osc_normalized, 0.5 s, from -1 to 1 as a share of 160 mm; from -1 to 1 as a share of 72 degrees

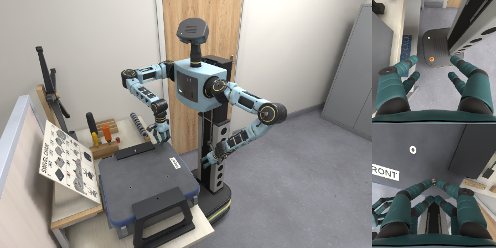R 328 42 920, 1 1 -100, 13 -99 -1, 8, tips 19 -11 131, 19 12 132, -19 7 131, -19 -6 131. L 132 226 781, -8 -55 -83, -99 14 0, 60, tips 19 38 131, 19 -38 131, -19 -38 131, -19 38 131. Base. Camera 799 913 1635, -50 -69 -52, -80 60 -2

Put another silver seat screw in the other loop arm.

[-0.002, 0.007, 0.000, -0.002, 0.000, 0.000, 1.00, 0.000, 0.000, 0.000, 0.000, 0.000, 0.000, 0.000, 0.000, 0.000, 0.000, 0.000, 0.000, -0.001, 0.007, -0.001, 0.000, 0.000, 0.000, -0.07, 0.000, 0.000, 0.000, 0.000, 0.000, 0.000, 0.000, 0.000, 0.000, 0.000, 0.000, 0.000, 0.143, 0.809, -0.011]
